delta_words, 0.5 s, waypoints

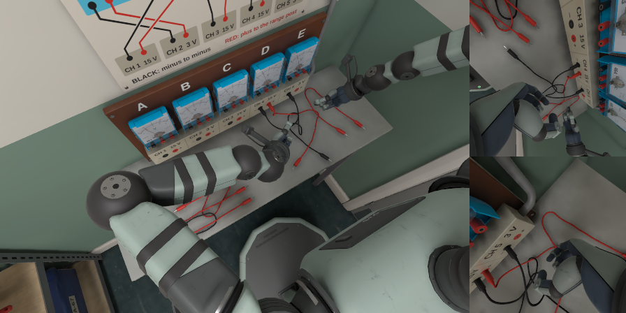R 258 690 465, -88 42 -21, 30 85 44, 12, tips 14 23 90, 14 56 91, 5 37 62, -9 34 55. L 142 596 329, 53 6 84, 7 -100 2, 11, tips 14 -23 90, 15 -56 91, 5 -36 63, -9 -34 55. Base. Camera 762, -1 93 38, 100 1 0

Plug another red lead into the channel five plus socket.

R right 17 down 2 near 8 tipaway 7 ccw 31 tipright 5 open 1t500500500i500500500m500500499r500500500 L right 0 tipaway 0 open 1t500500500i500500500m500500500r500500500 B500500500
